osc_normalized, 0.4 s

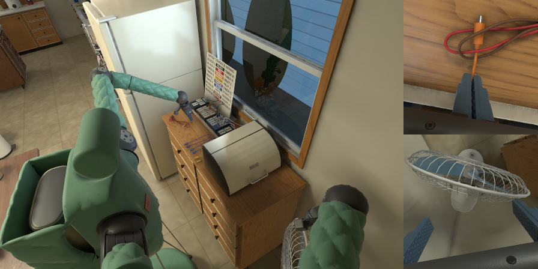R 621 -394 429, 0 0 -100, 0 100 0, 110. L 501 766 42, 21 4 -98, -21 98 0, 2. Base. Camera 280 -584 1142, 15 72 -68, 95 -29 -9

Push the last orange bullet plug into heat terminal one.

[0.000, 0.000, 0.000, 0.000, 0.000, 0.000, -1.00, -0.003, -0.006, 0.007, 0.000, 0.000, 0.000, 1.00, 0.000, 0.000, 0.000]
